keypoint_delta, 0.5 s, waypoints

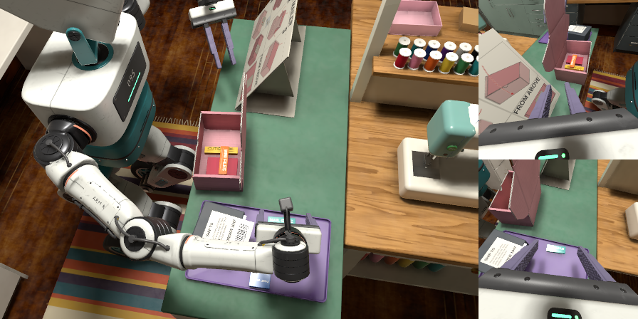R 89 889 343, 5 79 61, 100 0 -9, 102. L -60 855 815, 25 64 -72, -94 0 -33, 34. Base. Camera 1016, -2 87 49, 100 2 0

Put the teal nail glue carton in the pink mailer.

R499543501515493506485494509
